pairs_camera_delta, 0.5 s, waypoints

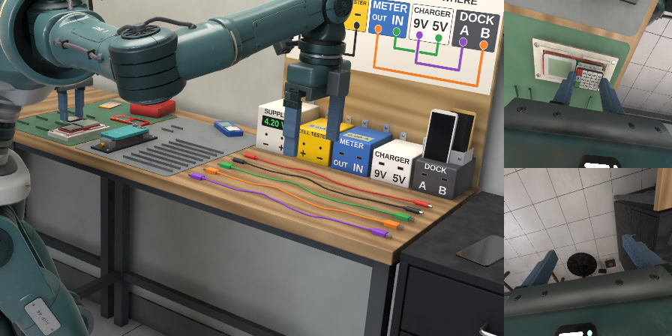R 93 -43 1173, -7 95 32, 59 -22 78, 110. L -467 -138 1987, -5 94 32, -58 24 -78, 41. Base. Camera 594, 6 -94 -32

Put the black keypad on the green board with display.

R: position x=+0 y=+0 z=+1 rotation rx=+0.2 ry=-0.4 rz=+0.2 | L: position x=+0 y=+13 z=+5 rotation rx=+2.7 ry=-0.7 rz=+0.9 grip=-4 | base forward=-1 left=+0 turn_left=+0.0
